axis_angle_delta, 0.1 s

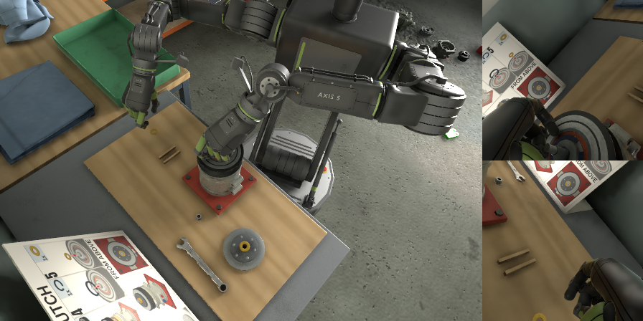R 373 -416 70, 0 3 -100, 100 7 0, 20, tips 17 23 106, 17 71 108, 6 44 75, -10 40 66, -21 39 59. L 453 -162 171, 1 0 -100, -79 61 -1, 32, tips 17 -15 108, 16 -78 110, 6 -45 64, -10 -43 56, -22 -42 51. Camera 811 -13 799, -49 -13 -86, -37 93 7

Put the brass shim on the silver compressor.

right position: 0.0 -0.1 -3.2; rotation: -0.74 -0.25 -0.62 0.8; gripper: 2.0; thumb: 0.0 0.0 0.0; index: 0.0 0.0 0.0; middle: 0.0 0.0 0.0; ring: 0.0 0.0 0.0; little: 0.0 0.0 0.0
left position: 1.2 1.2 1.0; rotation: 0.14 0.06 -0.99 0.5; gripper: 3.7; thumb: -0.1 0.3 0.2; index: -0.1 -0.4 0.2; middle: 0.0 0.0 0.5; ring: 0.0 0.1 0.4; little: 0.0 0.2 0.4
